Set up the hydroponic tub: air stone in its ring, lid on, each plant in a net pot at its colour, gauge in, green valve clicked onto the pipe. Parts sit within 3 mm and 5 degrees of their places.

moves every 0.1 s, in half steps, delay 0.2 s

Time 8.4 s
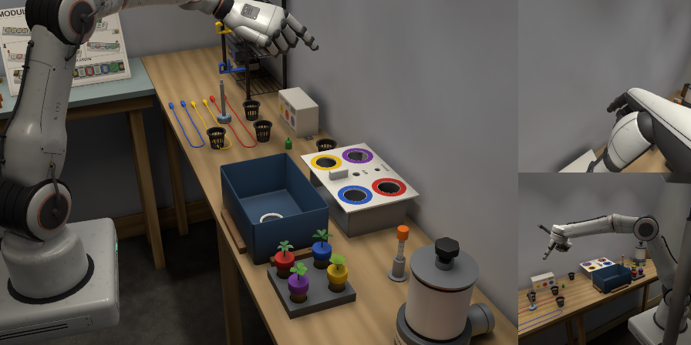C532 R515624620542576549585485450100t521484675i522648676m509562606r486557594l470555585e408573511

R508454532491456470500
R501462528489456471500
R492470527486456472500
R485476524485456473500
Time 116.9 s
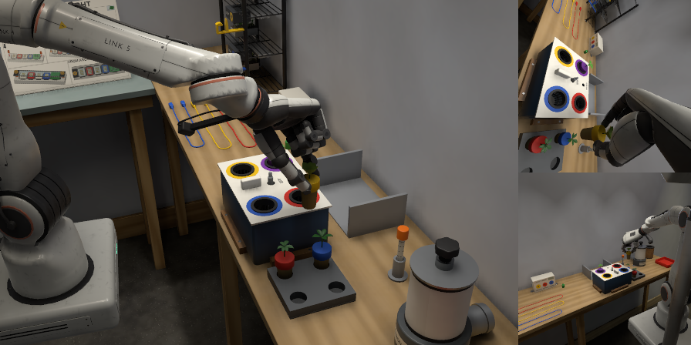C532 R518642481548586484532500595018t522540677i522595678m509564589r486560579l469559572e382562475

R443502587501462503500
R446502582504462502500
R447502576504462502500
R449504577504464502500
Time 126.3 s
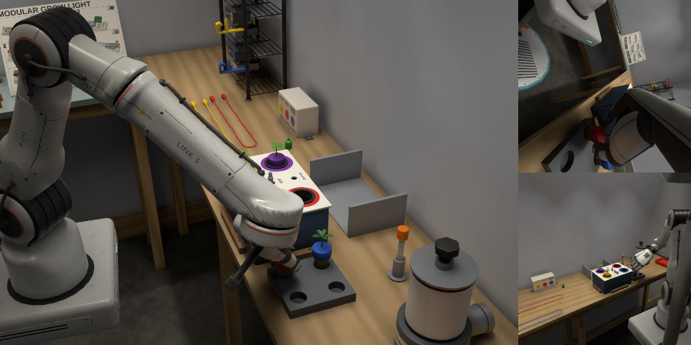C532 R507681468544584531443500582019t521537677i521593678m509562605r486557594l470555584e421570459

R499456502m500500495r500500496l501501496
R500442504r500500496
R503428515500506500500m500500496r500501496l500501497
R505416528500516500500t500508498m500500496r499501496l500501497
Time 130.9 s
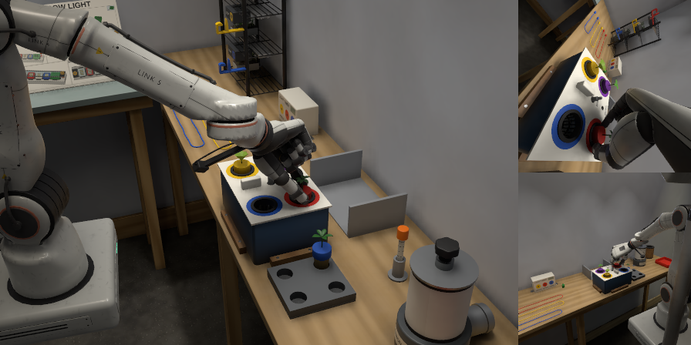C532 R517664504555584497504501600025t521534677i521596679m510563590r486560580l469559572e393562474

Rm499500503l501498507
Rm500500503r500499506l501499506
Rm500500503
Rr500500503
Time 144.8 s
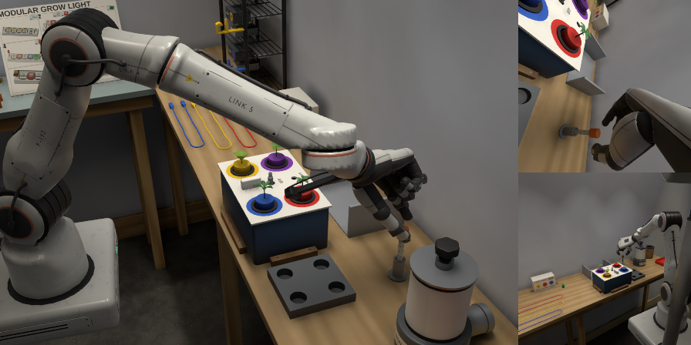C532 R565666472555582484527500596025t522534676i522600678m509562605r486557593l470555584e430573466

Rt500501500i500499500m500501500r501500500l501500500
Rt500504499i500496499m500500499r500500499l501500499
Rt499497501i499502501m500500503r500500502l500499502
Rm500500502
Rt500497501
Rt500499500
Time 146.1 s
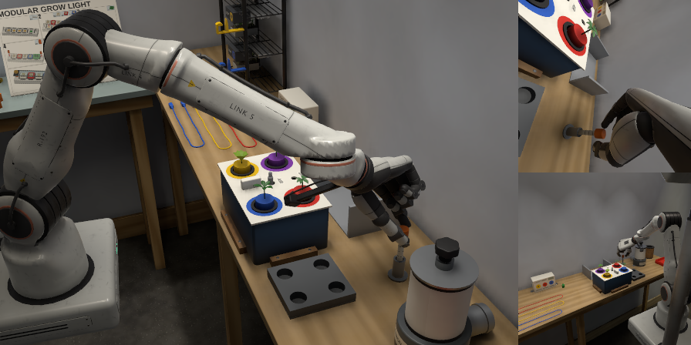C532 R564669472555582484527500596017t521539677i522593678m509562605r486557594l469555585e430574466

Rt500504500i500495500
Rt500504500i500496500
Rt500504500i501495500
Rt500504500i501495500
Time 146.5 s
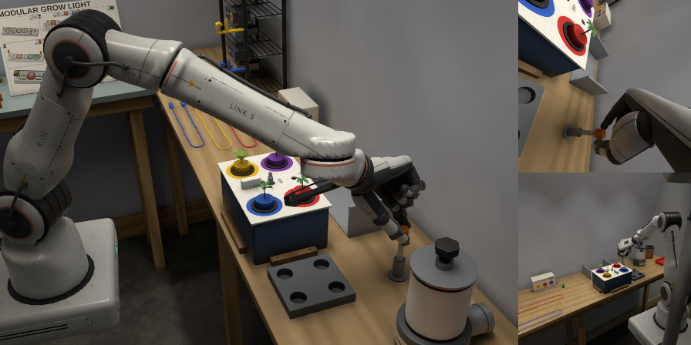C532 R564669472555582484527500596010t522544677i522589678m509562605r486557594l469555585e430574466

Rt500502499i500498499
Rt500506498i500494498m500500497r500500498l501501498
Rt501511496i501490496m500499495r500500496l501501496
Rt501513496i502488496r500500496
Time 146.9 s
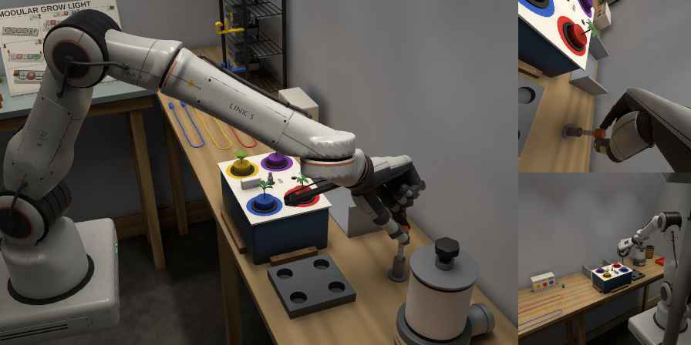C532 R564669472555582484527500596006t522546677i522585678m509562606r486557594l469555585e430574466

R498494499t501513496i502488496m500500495r500500496l501501496
R500480500m500500495r500500496l501501496
R500464500i502488496r500500496
R497452501t501513496i502487496m500500496r500501496l500501497
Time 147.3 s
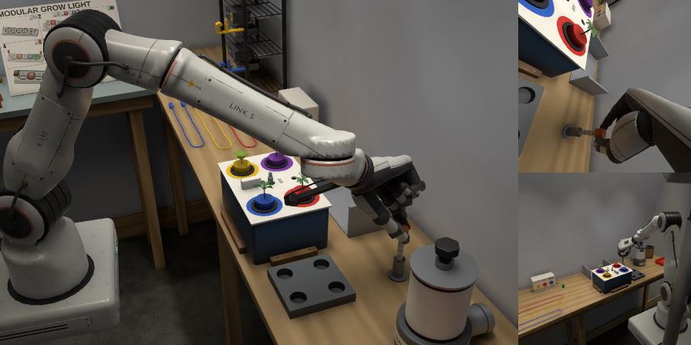C532 R564668472555582484527500596004t522548676i522584677m509562600r486557589l470557580e430574466

R496448503t501514496m500500496r500501496l500501497
R492438507m500500496r499501496l500501497
R482430515500496500500m500500496r499501496l500501497
R468424530500488500500
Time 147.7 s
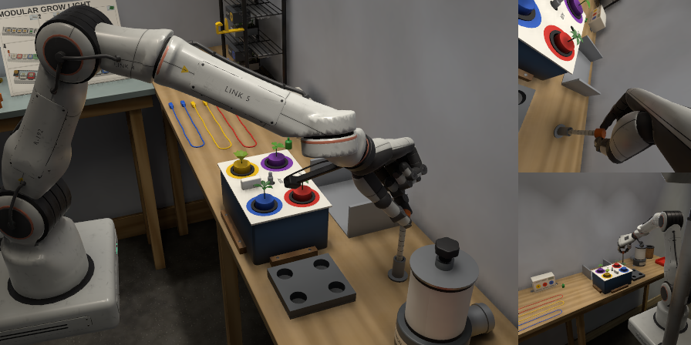C532 R564658472555582484527500596004t522548676i522584678m509562594r486558584l470558576e428572467

R454422543502482501500m500501497r500502498l500501498
R444424552502480501500
R437432557499478502500m500502498r500502499
R430446565499476502500
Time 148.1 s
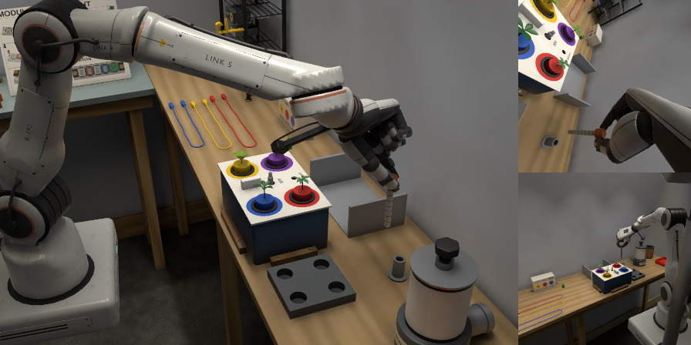C532 R555639481557582491516500599004t522548676i522584678m509563590r486560580l469559573e417567469

R426462569502474501500
R424482572502470501500
R423494574501470503500
R420502575501470503500
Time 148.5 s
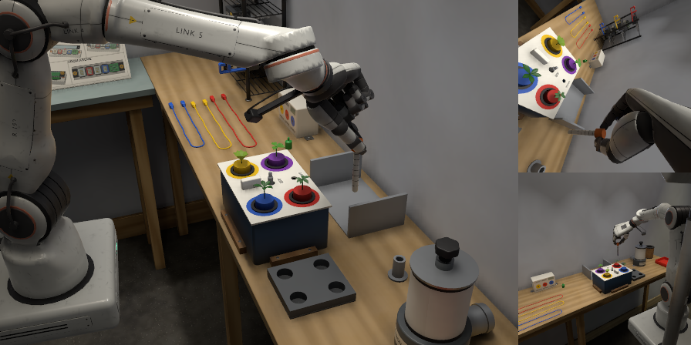C532 R541631495558581500499501600005t522548676i522584678m509564589r486560580l469559572e408564472

R421504573501470503500
R425508571504472502500
R432510566504474502500
R447514551501478503500
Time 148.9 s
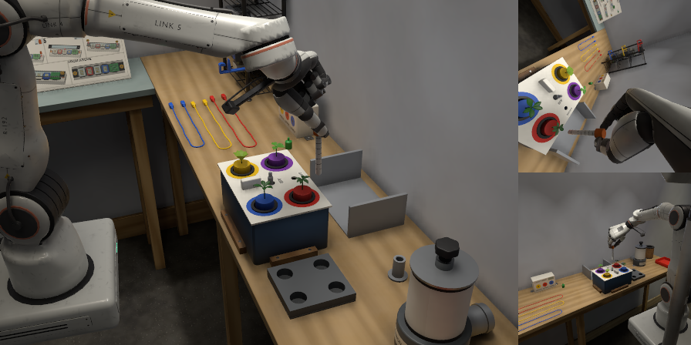C532 R524631511557581512478501597005t522548676i522584678m509564589r486560580l469559572e398563474

R464518533501486503500
R481526517
R493532505
R497522501502498501500
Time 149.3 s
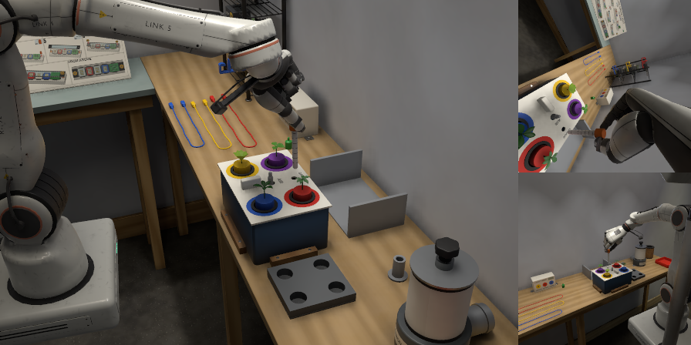C532 R514635521555582519466501594005t522548676i522584678m509564589r486560580l469559572e393562474

R498508499502498501500
hold
hold
hold
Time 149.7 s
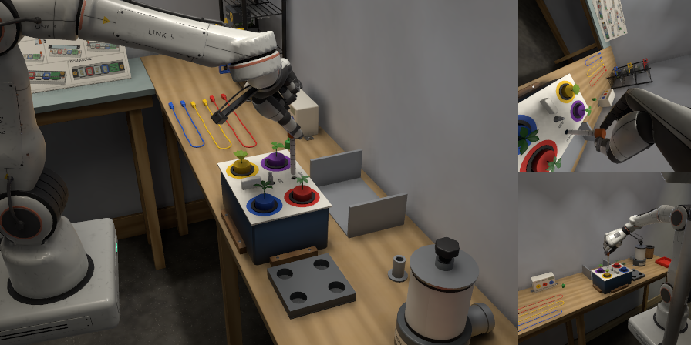C532 R514639522554582520465500593005t522548676i522584678m509564589r486560580l469559572e394562474

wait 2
R502508496502500501500t502513497r499501499
R505516496504500500500
R504522497
R501524498
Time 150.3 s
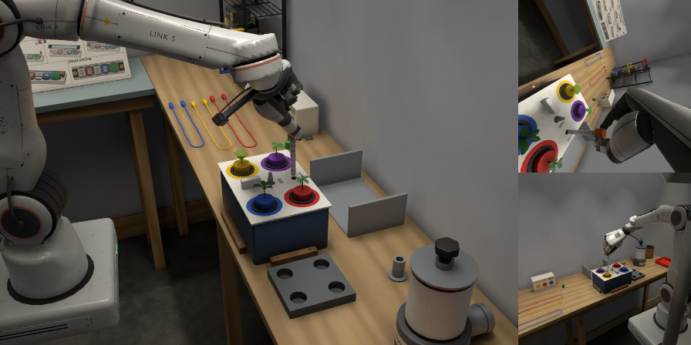C532 R514640522553582521464499593005t522548676i522584678m509564589r486561579l469559572e395562474

R498532499
R498542499
R498550499
R498552499
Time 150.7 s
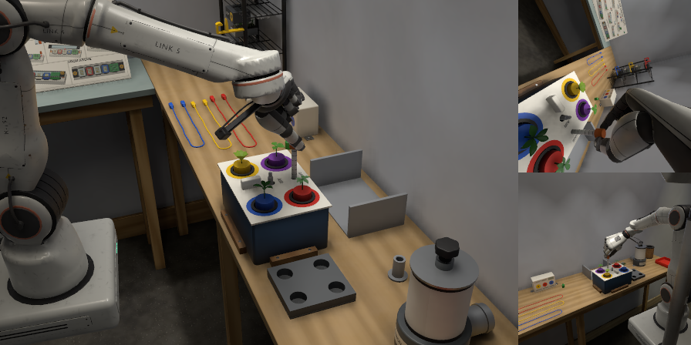C532 R515646522553582522464498593005t522548676i522584678m509564589r485561579l469560572e397563474

R498552499
R496550498
R496544498
R498536499
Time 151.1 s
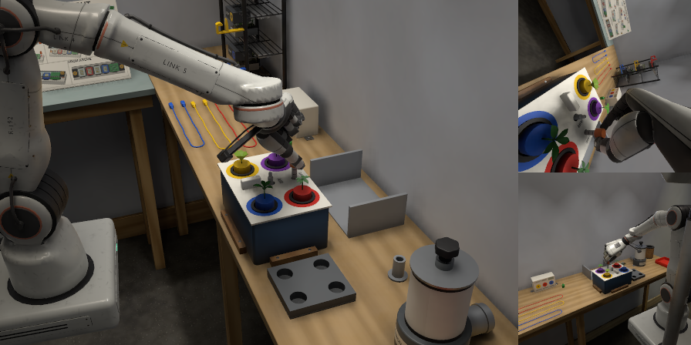C532 R515658522553582522464498593005t522548676i522584678m509564589r485561579l469560572e401563474

R498518499
R498506499
hold
hold
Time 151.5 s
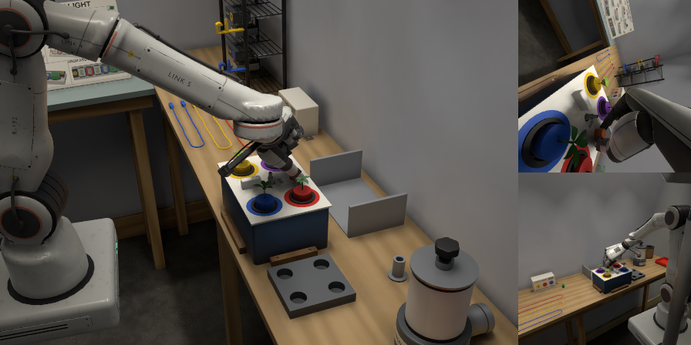C532 R515665522553582522464498593005t522548676i522584678m509564589r485561579l469560572e405564475

Rt501507498i501493498
Rt499500500i500499500
Rt500499500i500501500
Rt500499500i500502500
Rt501498500i500502500
Rt500497500i499503500
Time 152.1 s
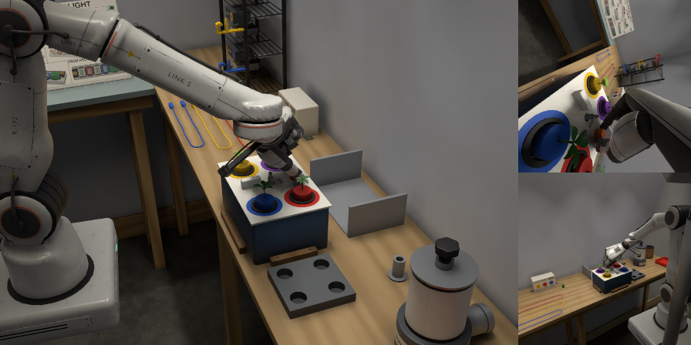C532 R515665522553582522465498593008t522546677i522586678m509564589r485561579l469560572e405564475

Rt500491500i499508500m500497504r500498505l501498504
Ri499509500m500499505l500498504
Rt500494500m500499510r500498510l501497508
Rm500500506r500499507l500499505
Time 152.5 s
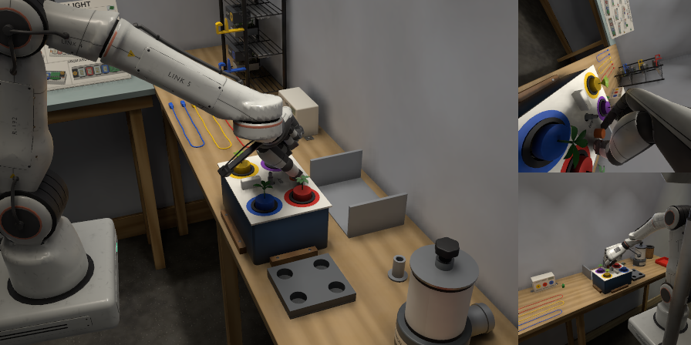C532 R515665522553582522465498593016t522540677i522592678m509562591r486559582l469558574e405564475

Rm500497507r500500505l501500504
Rt500499500m499498505r500500503l501500502
Rr500500503l501500502
Rm500501503l500500502
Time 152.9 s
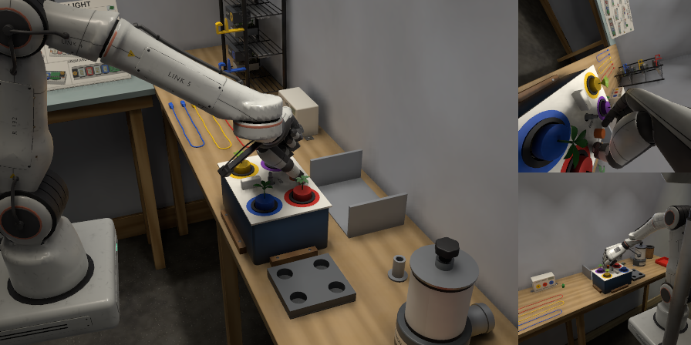C532 R515665522553582522465498593021t522536677i521597678m510560600r486558590l469557581e405564475

Rm500501502r500499502l500500502
Rm500501502
Rm500501502r500499501l501499501
R498488499t500497500i500502500l501499501
R498468499m500501501
R500456509499498502500t500498500
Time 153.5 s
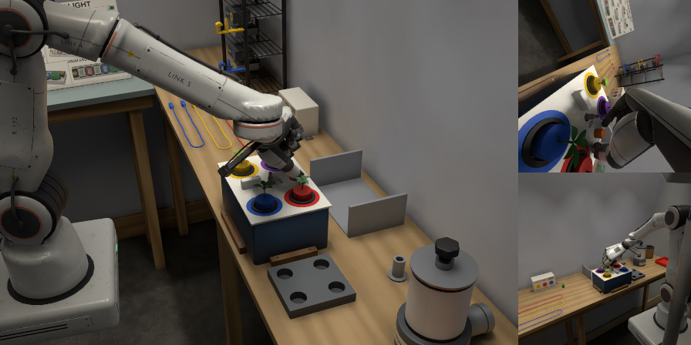C532 R515665522553582522465498593022t521536677i521597678m509561604r486557593l469556584e405564475

R500456525498494504500
R503460549497488505500
R502464572494482506500
R503468591493478508500
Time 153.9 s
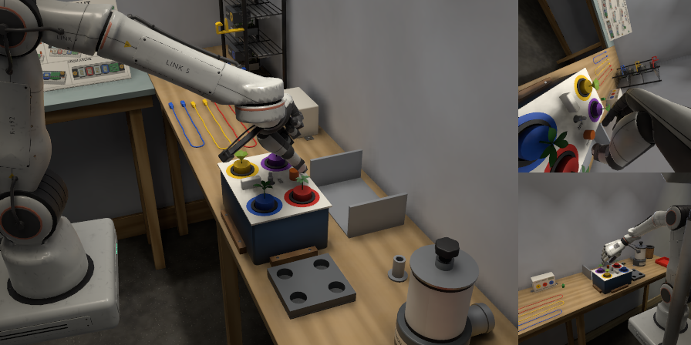C532 R515657524552582522463498593026t521533677i522599678m509561605r486557594l470555585e403563475

R502472601494476511500
R504476605494474511500
R503482607494474511500
R502492608496472511500
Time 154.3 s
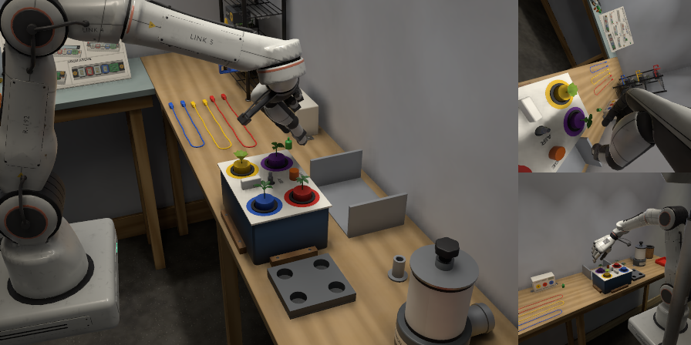C532 R515650547541587525447501585026t521533677i522599678m509561605r486557594l470555585e415567481

R503498607496472511500
R506508606496474511500
R504522605494476511500
R503542599495476509500
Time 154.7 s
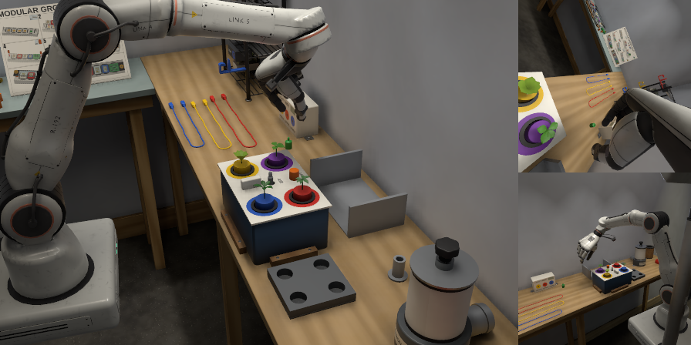C532 R515648568529592527432500573026t521533677i522599678m509561605r486557594l470555585e428573490

R501556590498478508500
R502566579498482508500
R503566570499484506500
R502562563499486506500
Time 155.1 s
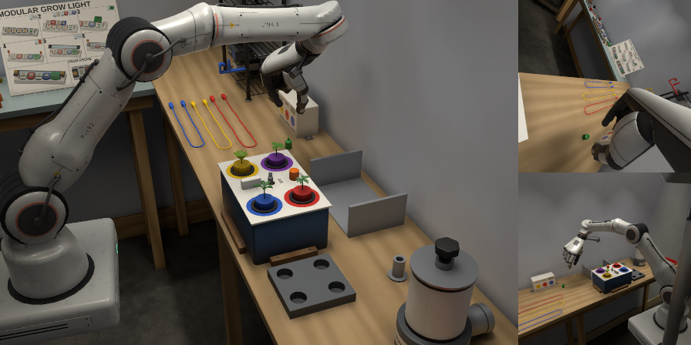C532 R515659592516595526419497558026t521533677i522599678m509561605r486557594l470555585e447596510

R502556551500488504500
R501550539498490504500
R501544523
R499542511
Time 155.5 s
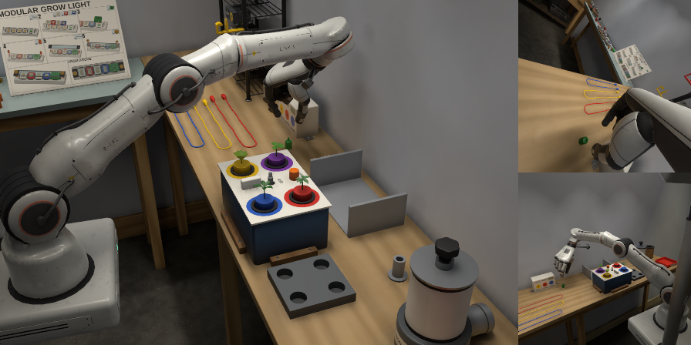C532 R515673605509596525413495549026t521533677i522599678m509561605r486557594l470555585e456619521

R498524499503500499500
hold
hold
hold
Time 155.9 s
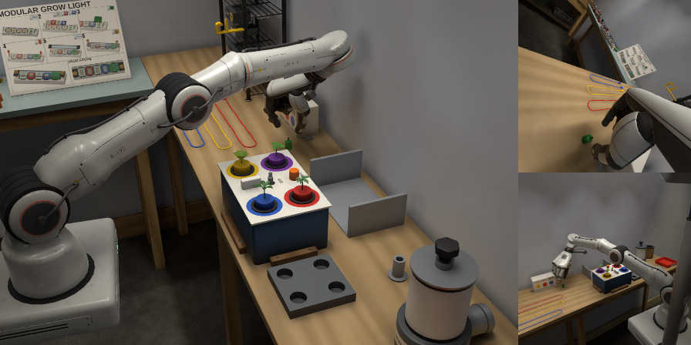C532 R515681608507597525412494548026t521533677i522599678m509561605r486557594l470555585e457622522

R498498499
hold
hold
hold
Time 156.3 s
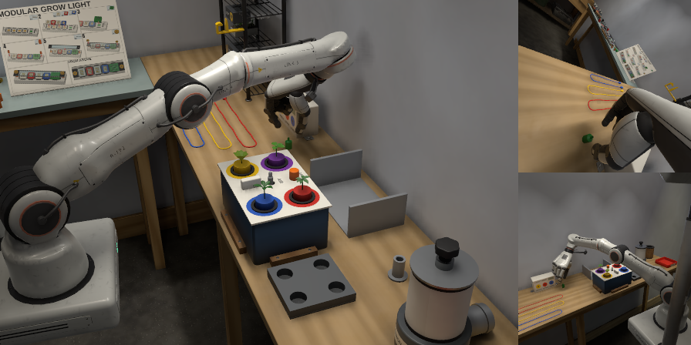C532 R515681608508596525412495548026t521533677i522599678m509561605r486557594l470555585e457622522

hold
hold
R498496495
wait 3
R497514496t500502500i500499500
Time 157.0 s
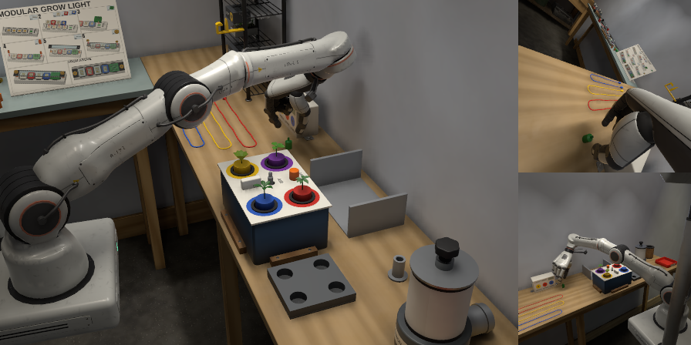C532 R515680607508596525412495548026t521533677i522599678m509561605r486557594l470555585e457621521

R499530497t500506499i500495499m500500499r500500499l500500499
R499540497t500502500i500498500m499500500r500501500l501500500
R499540497t500505499i500495499m500500499r500500499l501500499
R498534495t500498500i500501500m500500501r500500501l500500501
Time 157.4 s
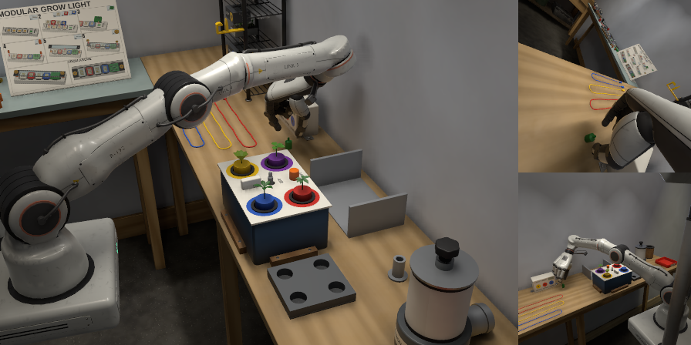C532 R515685607508597525412494548021t521537676i522597678m509561605r486557593l469555584e457622522

R499528497
R499514497t500497501l500500501
hold
hold
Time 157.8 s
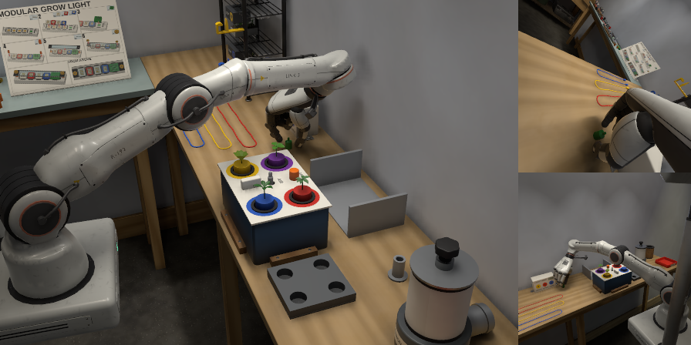C532 R516692607508597525412494548021t521536676i522597678m509561605r486557594l469555585e457623522

hold
hold
Rt500506500i499497500
hold
Rt500506500i500496500
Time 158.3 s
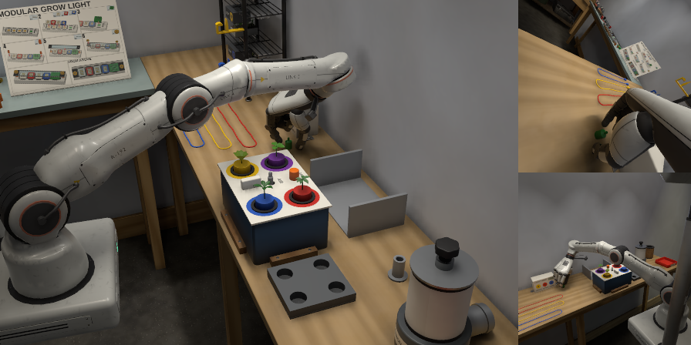C532 R516693607508596525412494548023t521535677i522597678m509561605r486557594l470555585e457623522

Rt500505500i500496500
Rt500504500i500496500
Rt500504500i500496500
Rt500504500i500496500
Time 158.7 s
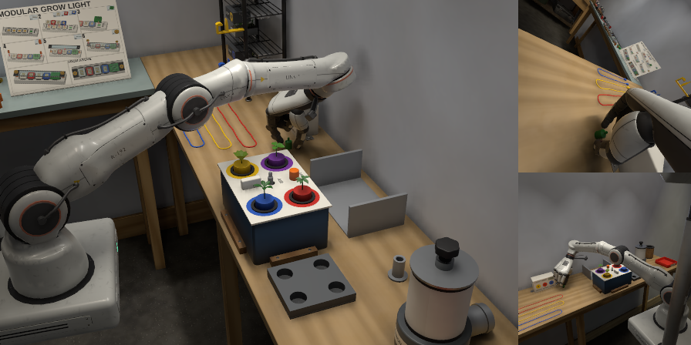C532 R516693607508596525412494548013t522543677i522593678m509561605r486557594l470555585e457623522

Rt500505500i500496500
Rt499505500i500496500
Rt499505500i500495500
Rt500500499i500499500
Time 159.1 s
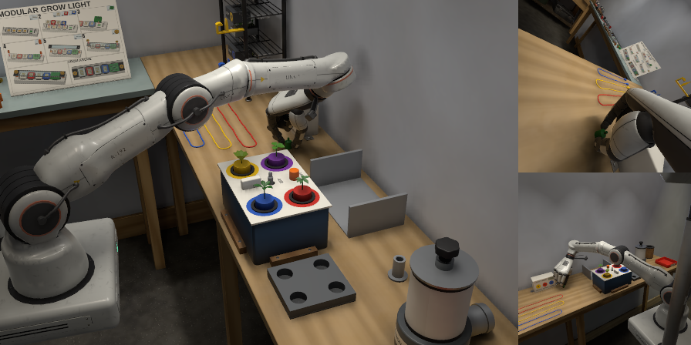C532 R516693607508596525412494548005t522549677i522589678m509561605r486557594l470555585e457623522

Rt502518494i503483494m500501498r500500497l501500498
Rt505536485i507466485m500500495r500500496l501500496
Rt507549476i509454476r500500496
R497488496m500500495r500500496l501501496
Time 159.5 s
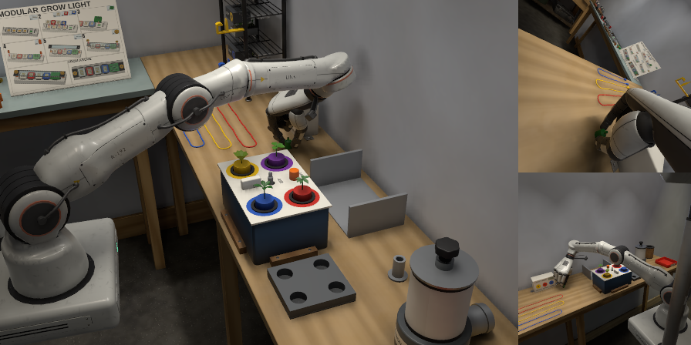C532 R516693607508596525412494548002t521550676i523586678m509562604r486557593l470555584e457623522

R499474497t514544478m500500495r500500496l501501496
R498454492500502500500t522541480i504459479r500500496
R494438478500506500500t524536484i504466484m500500496r500501496l500501497
R491424463500510500500t524530488i503472489m500500496r500501496l500501497
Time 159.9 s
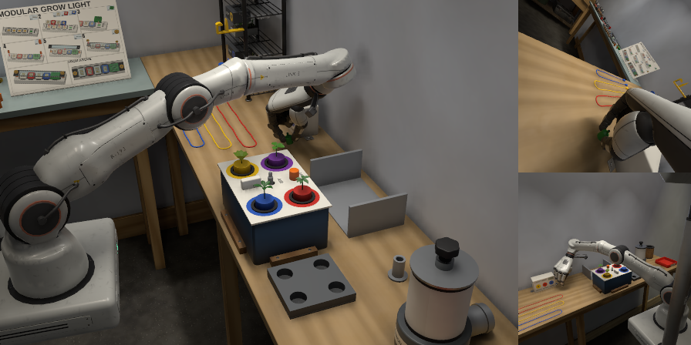C532 R516689607508596525413495548000t508555674i525583677m509562597r486557588l470556578e457622521

R489414449500516500500t521525491i502479492m500500496r500501496l500501497
R489412441500518500500t514531488i504474490m500500496r500501496l500501497
R488412439500518500500t503534486i506469487m500501496r499501496l500501497
R487414440499518502500t498537483i507464483r499502498l500501498
